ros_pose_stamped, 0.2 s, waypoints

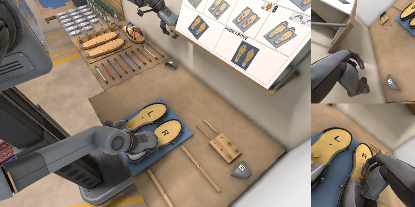R 274 -311 888, 0 0 -100, 99 -11 0, 1, tips 17 33 107, 25 57 109, 6 45 67, -13 41 60. L 653 78 1057, 21 5 -98, -37 93 -3, 12, tips 17 -26 107, 26 -66 109, 6 -44 75, -13 -40 66. Base. Camera 199 -577 1529, 27 54 -79, 86 -51 -6
right_pose: {position: {x: 0.2739, y: -0.3110, z: 0.8883}, orientation: {x: -0.745, y: -0.667, z: 0.001, w: 0.000}}
right_gripper: {position: 0.0013}
right_thumb: {thumb_x: 0.0172, thumb_y: 0.0327, thumb_z: 0.1072}
right_index: {index_x: 0.0248, index_y: 0.0565, index_z: 0.1089}
right_middle: {middle_x: 0.0056, middle_y: 0.0445, middle_z: 0.0667}
right_ring: {ring_x: -0.0134, ring_y: 0.0414, ring_z: 0.0597}
left_pose: {position: {x: 0.6529, y: 0.0784, z: 1.0568}, orientation: {x: -0.191, y: 0.976, z: 0.005, w: 0.108}}
left_gripper: {position: 0.0122}
left_thumb: {thumb_x: 0.0174, thumb_y: -0.0264, thumb_z: 0.1073}
left_index: {index_x: 0.0257, index_y: -0.0664, index_z: 0.1091}
left_middle: {middle_x: 0.0056, middle_y: -0.0438, middle_z: 0.0746}
left_ring: {ring_x: -0.0131, ring_y: -0.0404, ring_z: 0.0662}
base: {forward: 0.0000, left: 0.0000, turn_left: 0.000}

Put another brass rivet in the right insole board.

right_pose: {position: {x: 0.2739, y: -0.3110, z: 0.8863}, orientation: {x: -0.745, y: -0.667, z: 0.001, w: 0.000}}
right_gripper: {position: 0.0003}
right_thumb: {thumb_x: 0.0180, thumb_y: 0.0362, thumb_z: 0.1057}
right_index: {index_x: 0.0249, index_y: 0.0545, index_z: 0.1077}
right_middle: {middle_x: 0.0056, middle_y: 0.0446, middle_z: 0.0666}
right_ring: {ring_x: -0.0132, ring_y: 0.0415, ring_z: 0.0596}
left_gripper: {position: 0.0124}
left_thumb: {thumb_x: 0.0174, thumb_y: -0.0266, thumb_z: 0.1073}
left_index: {index_x: 0.0259, index_y: -0.0667, index_z: 0.1090}
left_middle: {middle_x: 0.0056, middle_y: -0.0438, middle_z: 0.0747}
left_ring: {ring_x: -0.0132, ring_y: -0.0404, ring_z: 0.0663}
base: {forward: 0.0001, left: 0.0000, turn_left: 0.000}
